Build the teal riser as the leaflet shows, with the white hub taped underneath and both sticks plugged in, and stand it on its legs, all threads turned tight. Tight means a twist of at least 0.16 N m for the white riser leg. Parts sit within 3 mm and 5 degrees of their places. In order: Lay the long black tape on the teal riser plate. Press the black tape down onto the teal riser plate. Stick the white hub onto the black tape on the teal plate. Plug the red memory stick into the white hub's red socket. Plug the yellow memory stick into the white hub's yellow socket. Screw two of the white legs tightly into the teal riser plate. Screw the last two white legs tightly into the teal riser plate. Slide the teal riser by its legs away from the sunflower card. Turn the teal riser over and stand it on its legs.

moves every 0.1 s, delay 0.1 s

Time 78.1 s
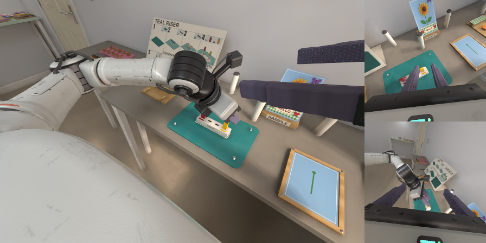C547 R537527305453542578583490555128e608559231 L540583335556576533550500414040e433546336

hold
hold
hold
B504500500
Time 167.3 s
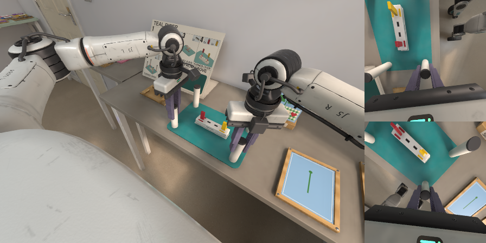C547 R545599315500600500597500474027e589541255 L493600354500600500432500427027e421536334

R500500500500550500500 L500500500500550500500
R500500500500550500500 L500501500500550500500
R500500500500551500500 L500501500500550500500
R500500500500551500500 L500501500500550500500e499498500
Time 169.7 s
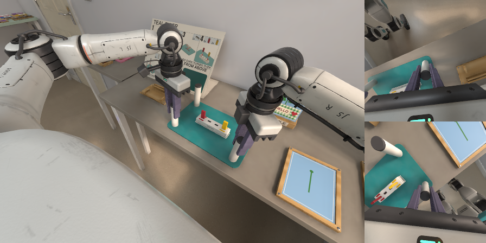C547 R545599315500600500508500400027e589543255 L492599354500600500440500580028e420535333

hold
L502500499
hold
R499500499 L501500498e500506500
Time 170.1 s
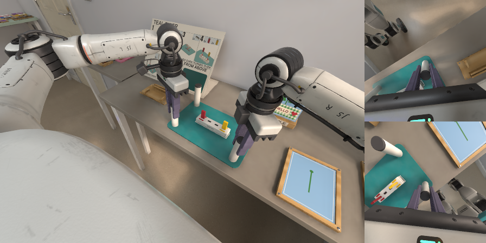C547 R545599315500600500508500400027e589543255 L492599354500600500447500585027e420536333

R493500492 L495500490e492504497
R487500483 L489500481
R483500478e505498497 L484500476
R482500477e506491497 L484500475
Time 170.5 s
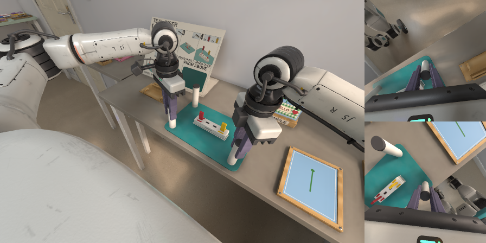C547 R540597309500600500508500400027e590542254 L488598348500600500448500585027e415535331

R482500478 L484500476
R483500478 L484500476
R482500477 L484500475
R482500478 L484500475
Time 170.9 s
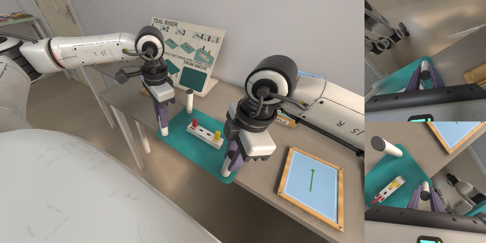C547 R534597300500600500508500400027e592540253 L482597340500600500448500585027e409535328

R484500480 L485500477
R486500482 L487500480
R491500489 L492500487
hold
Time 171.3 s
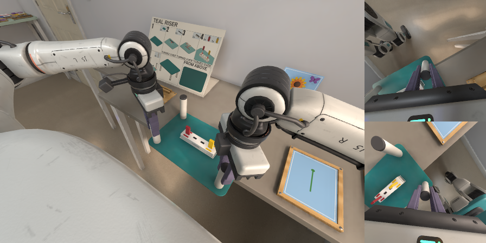C547 R528597292500600500508500400027e592541253 L475597331500600500448500585027e401535322

hold
hold
R499500501500500500523 L500500498500501500523
hold
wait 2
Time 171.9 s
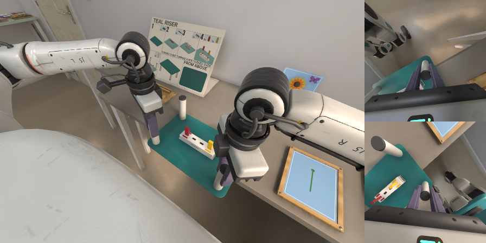C547 R528597292500600500508500400031e591541254 L475597331500600500448500586044e401535322

hold
hold
hold
hold
R500485500e502482500 L500489500
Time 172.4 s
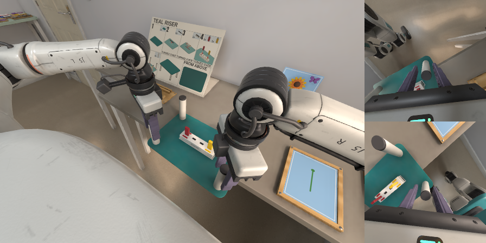C547 R528597292500600500508500400050e591541254 L475597331500600500449500586050e401535322

R501468499e502466500 L500477500e502496501
R505458497e504458496 L500468501e504493503
R510458492e509455489 L500463500
R523472483e521467478 L501461500
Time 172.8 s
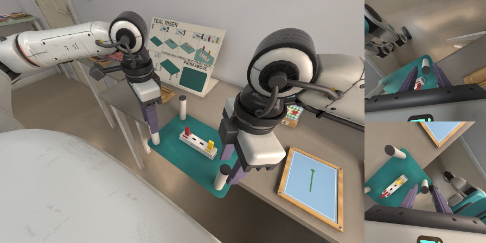C547 R529583291500600500508500400050e593529253 L475587331500600500449500586050e401533323

R535489474 L500464500
R541499469 L500471500
R542502469 L501479500
R542503469 L500489500
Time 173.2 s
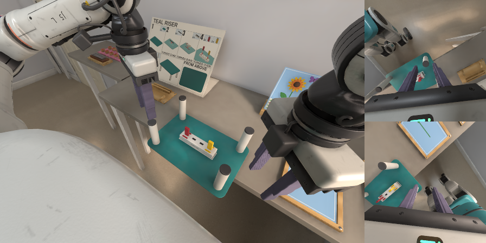C547 R547578278500600501508501400050e609522236 L476571331501600500449500586050e405529325

R542503469
R541503469 L500500500
R539502471
R533502476
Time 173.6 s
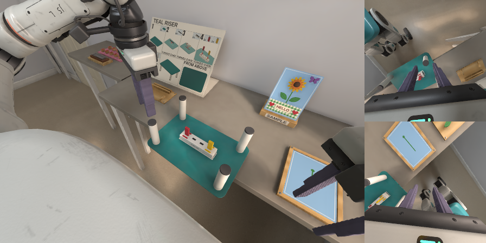C547 R563579266500600501508501400050e618525220 L475570331500600500449500586050e405529325

R525501482
R513501490
hold
hold
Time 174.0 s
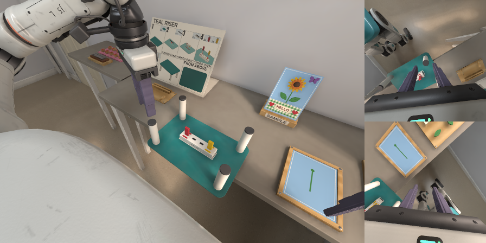C547 R572580259500600500508500400050e623527205 L475570331500600500449500586050e405529325

R500500501
hold
hold
B497500500
B489500500
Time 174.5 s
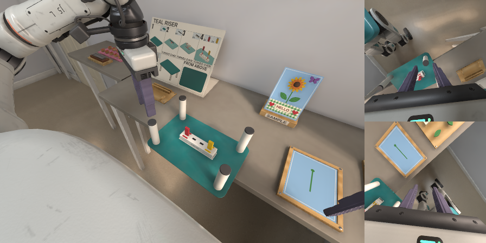C547 R572580259500600500508500400050e623527206 L475570331500600500449500586050e405529325

B478500500
R499499498 B466500501
B456500501
B447500501
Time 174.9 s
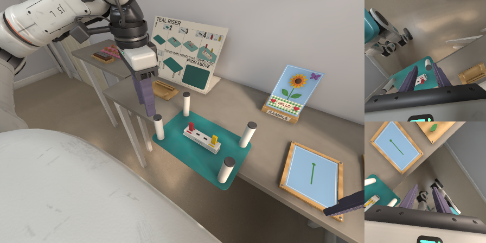C547 R572580259500600500508500400050e621527203 L475570331500600500449500586050e403528322

B441500501
B438500501
B437500501
B437500501
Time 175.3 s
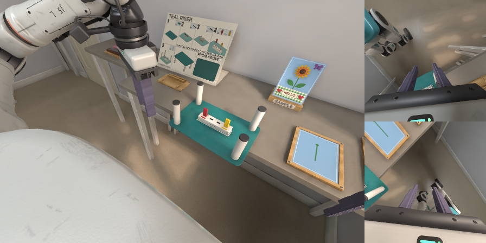C547 R572580259500600500508500400050e621527203 L475570331500600500449500586050e403529322

B440500501
B445500501
B453500501
B462500501
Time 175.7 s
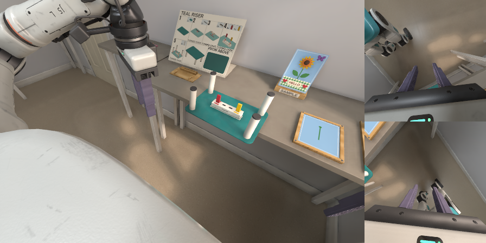C546 R572580259500600500508500400050e623527206 L476570331500600500449500586050e405529325

B472500501
B483500500
B493500500
hold
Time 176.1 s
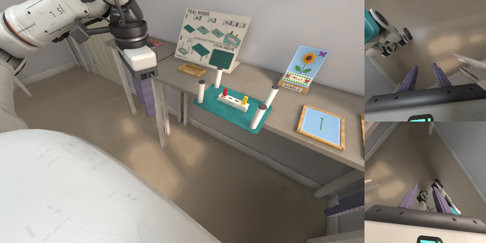C546 R572580259500600500508500400050e623527206 L476570331500600501449500586050e405529325

hold
hold
hold
hold
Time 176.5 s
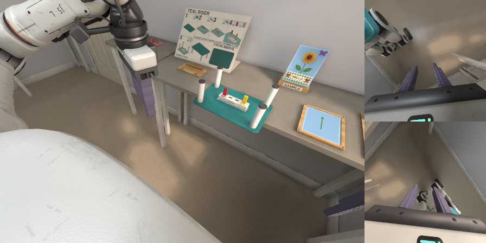C547 R572580259500600500508500400050e623527206 L475570331500600500449500586050e405529325

hold
hold
L502501500
L505502499499498498500
L510504497498496497500
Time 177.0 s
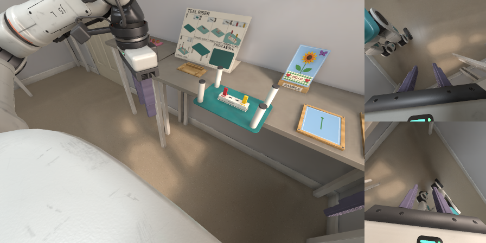C547 R572580259500600500508500400050e623527206 L477571330501600500448501585050e405529325

L515506496497494495500
L521508495496492493500
L526509493494490492500
L530510491492487491500
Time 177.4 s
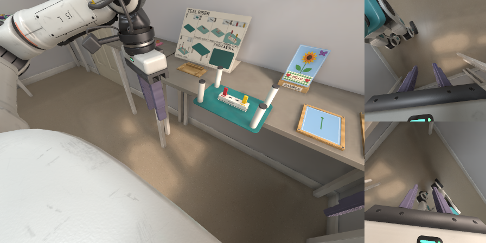C547 R572580259500600500508500400050e623527206 L486574328511599494438512578050e407530326

L534511490491485490500
L538511489489484490500
L542510488487482489500
L545509487485479488500e506506503
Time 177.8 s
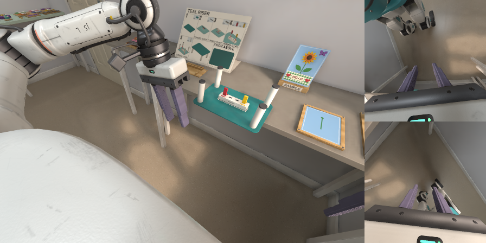C547 R572580259500600500508500400050e623527206 L502579323529594483424533556050e410533329

L547507486482477488500e505506503
L548505487480475488500e506508503
L549504487477474489500e508510504
L549502489474472489500
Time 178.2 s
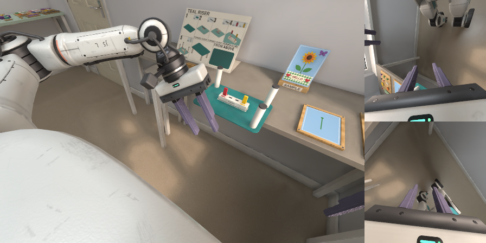C547 R572580259500600500508500400050e623527206 L521582318549582472419555519050e413535330

L549500493472471489500
L547499496470471490500
L545498500467471491500
L541497504465470491500
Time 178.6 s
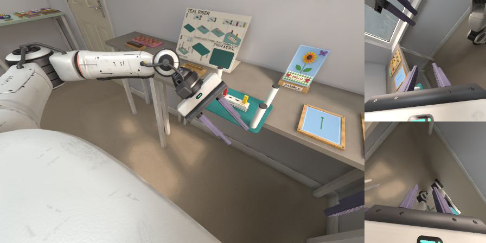C547 R572580259500600500508500400050e623527206 L545581315576556468436559450050e418543332

L537498509463470491500
L532500514462471491500
L527502519461472491500
L521504522461473490500
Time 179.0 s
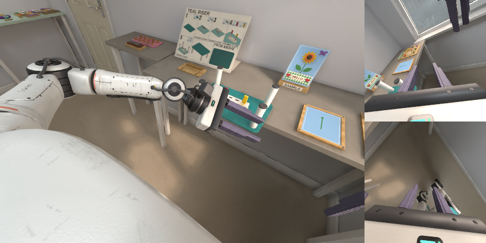C547 R572580259500600500508500400050e623527206 L559581321594529481475520405050e422550332

L515507525462473490500
L508511528462474489500e506517497
L503513529463475488500e506521495
L497516528465477487500e505520495
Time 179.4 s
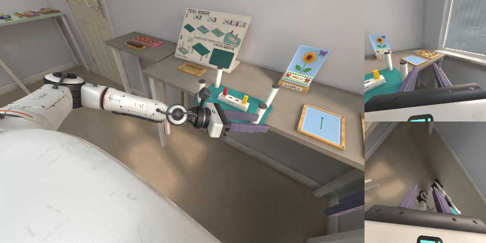C547 R572580259500600500508500400050e623527206 L563585331599511505508471405050e424556331

L491519529467478487500e505518495
L486520527469478487500e504517494
L482521524471479487500e504517493
L479522522474480486500e504517493
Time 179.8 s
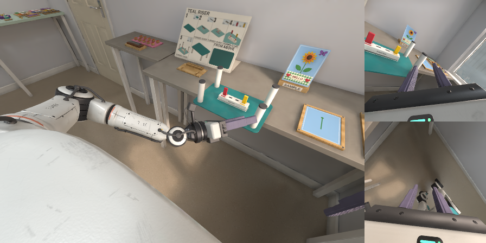C547 R572580259500600500508500400050e623527206 L558595345592501539525422443050e426567328

L477522519477481486500e504516493
L475521516480483487500e503514493
L475520512483485487500e502512494
L475518510485486488500e502512494
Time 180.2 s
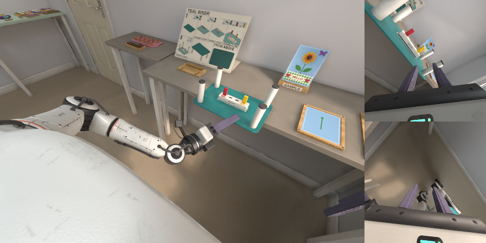C547 R572580259500600500508500400050e623527206 L547605352579499561517404476050e427573325

L477516508487487490500e502511494
L479514505490489491500e502509494
L481512503492490492500e502507495
L485509502494492494500e502506496
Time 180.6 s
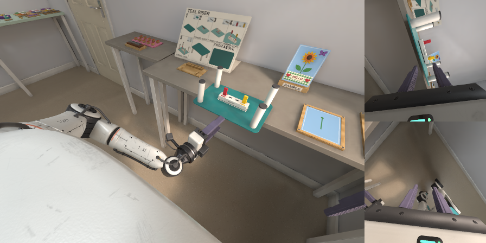C547 R572580259500600500508500400050e623527206 L538610354568499573506400493050e428576323

L489507502495494495500e501505497
L492505502497496497500e500503498
L496502501499498499500
L499501500
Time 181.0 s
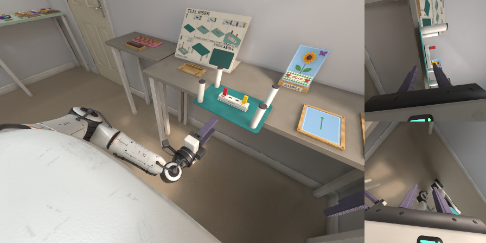C547 R572580259500600500508500400050e623527206 L533613355562500578500400500050e428578322

hold
hold
L509499511500500500480
L518500522
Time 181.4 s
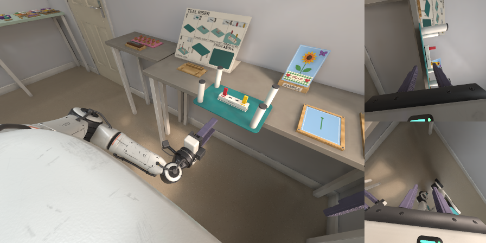C547 R572580259500600500508500400050e623527206 L534614355562500578500400500050e428579322

L521500525
L520500524
L519500524e516497506
L519500524e517496506
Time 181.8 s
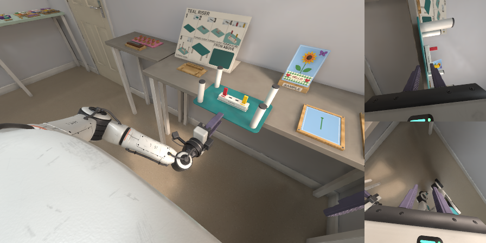C547 R572580259500600500508500400050e623527206 L544613368562500578500400500030e437578324

L519500523e517498505
L518500523e517499503
L518500522e516499502
L515500519e515499502
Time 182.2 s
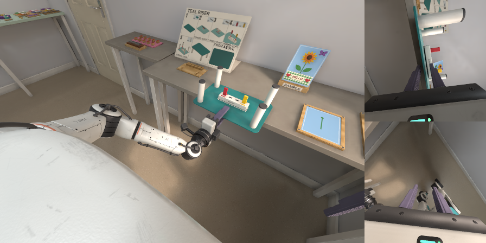C547 R572580259500600500508500400050e623527206 L552613378562500578500400500030e444578325

L509500511
hold
hold
L499500500500500500470
hold
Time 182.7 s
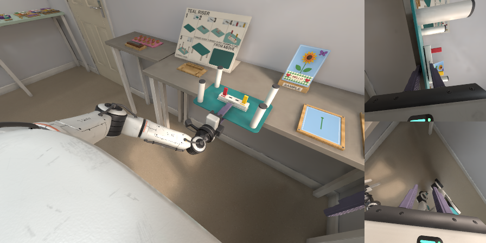C547 R572580259500600500508500400050e623527206 L555613381562500578500400500030e447578326

hold
hold
hold
hold
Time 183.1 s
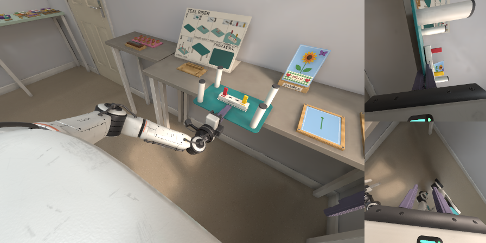C547 R572580259500600500508500400050e623527206 L555613381562500578500400500005e447578326

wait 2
L500490500501500499500
L500480500502500499500
L501471500504500498500
L501465501508500496500
L500466500513499499500
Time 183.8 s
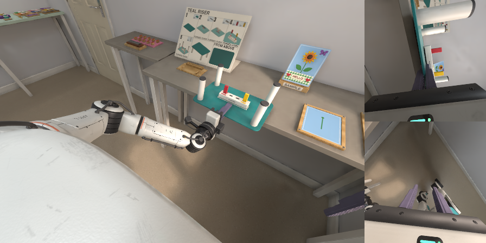C547 R572580259500600500508500400050e622527205 L554607380562500578501400499005e444575327

L500465501517498502500
L500460500523498503500e506494504
L500456499527497505500e507493504
L500457498528495506500e508495503
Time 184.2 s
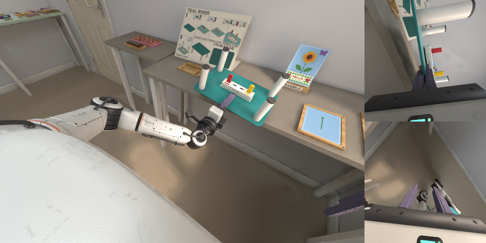C547 R572580259500600500508500400050e622527205 L554593381561483578508404472005e445572329

L500458498529494506500e510496503
L499461498529492506500e511497502
L498463498528490507500e512497502
L499468497527488507500e513497501
